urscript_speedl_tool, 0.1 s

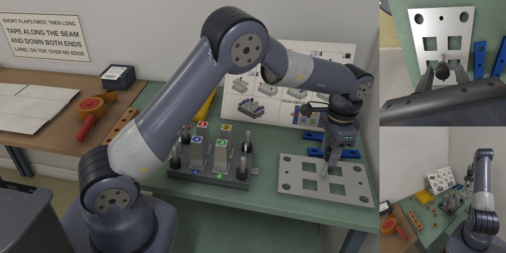R 350 580 608, 0 100 0, 1 0 100, 43. Base. Camera 681, -3 61 80, 100 5 0

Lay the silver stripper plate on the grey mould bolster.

speedl(in_tool([-0.001, -0.003, 0.007, 0.00, 0.00, 0.00]), a=5)
rq_move(247)
set_base([0.000, 0.000, 0.00])
